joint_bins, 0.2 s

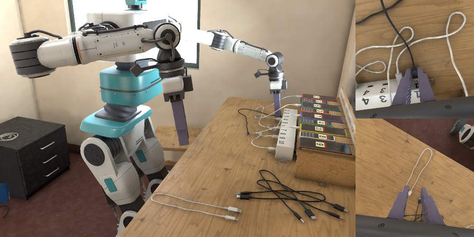R joints 101 83 -93 118 89 -88 15, 407 -392 212, 18 0 -98, -34 94 -6, 30. L joints 72 46 -83 64 78 -70 20, 596 373 33, 16 0 -99, -1 100 0, 15. Torso joints 354. Base. Camera 663 -1071 557, -35 86 -37, 93 37 0

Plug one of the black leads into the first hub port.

128 127 128 127 128 128 128 59 128 122 129 117 129 130 123 0 128 128 128 128
